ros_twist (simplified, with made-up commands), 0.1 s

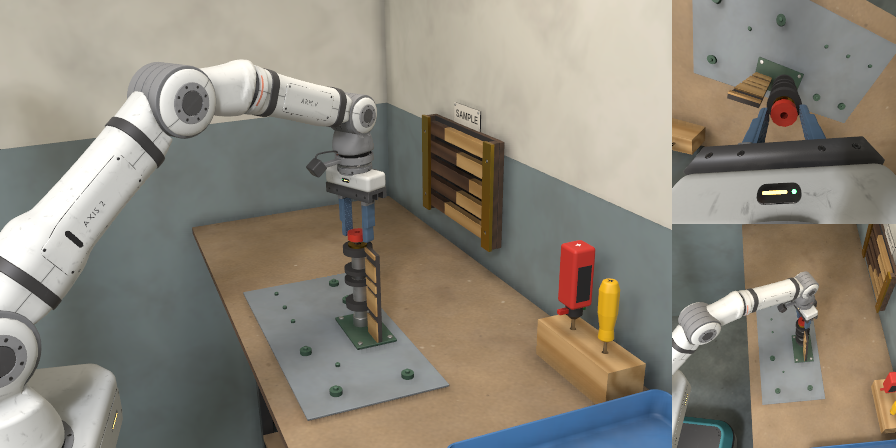R 588 426 1025, 0 0 -100, -60 80 0, 44. Base. Camera 424 -828 1520, 9 93 -35, 99 -12 -5

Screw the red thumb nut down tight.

twist: {linear: {x: 0.000, y: 0.000, z: 0.000}, angular: {x: -0.02, y: 0.00, z: 2.06}}
gripper: {position: 0.044}
cmd_vel: {linear: {x: 0.000, y: 0.000}, angular: {z: 0.00}}
